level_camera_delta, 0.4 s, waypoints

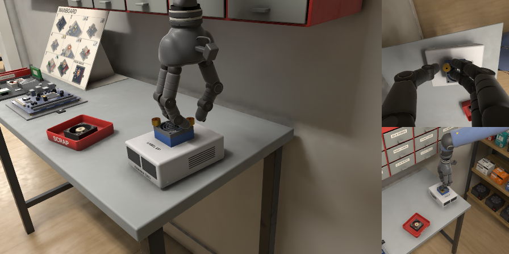R -13 266 614, 0 100 1, -87 0 -49, 23, tips 0 -24 177, 15 22 178, -15 22 178. Base. Camera 1140, -2 43 90, 100 5 0

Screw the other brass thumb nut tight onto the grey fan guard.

R498500501501406499501t500500500i500500500m500501501
